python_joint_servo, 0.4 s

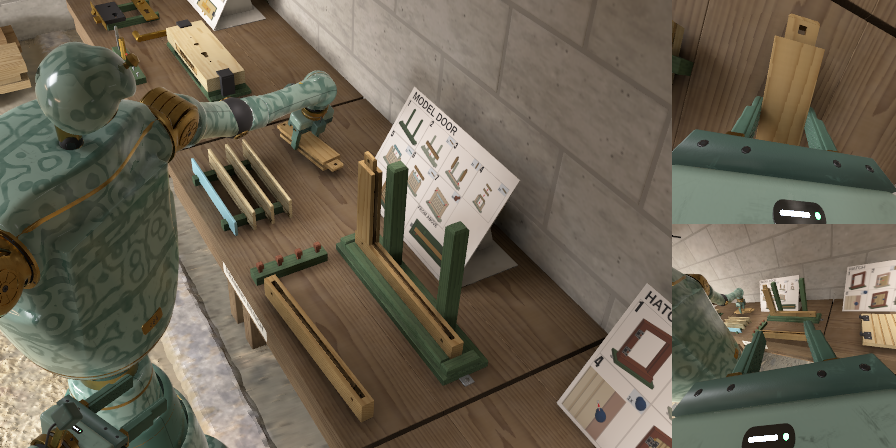R joints 13 63 17 110 -67 92 -82, 387 -294 421, 16 97 -16, 99 -17 -1, 54. L joints -11 54 57 41 52 -99 116, 42 815 39, -30 15 -94, 45 90 0, 56. Torso joints 367. Base. Camera 928 -803 1323, -33 68 -65, 90 44 0
right.servo_j([0.220, 1.095, 0.300, 1.921, -1.167, 1.598, -1.429])
right.gripper.move(0.054)
left.servo_j([-0.187, 0.944, 0.994, 0.714, 0.910, -1.728, 2.031])
left.gripper.move(0.056)
torso.move(0.367)
base.move(0.000, 0.000, 0.000)

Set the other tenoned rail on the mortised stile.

right.servo_j([0.219, 1.094, 0.301, 1.920, -1.167, 1.599, -1.431])
left.servo_j([-0.327, 0.691, 1.152, 1.435, 1.061, -2.134, 2.269])
left.gripper.move(0.046)
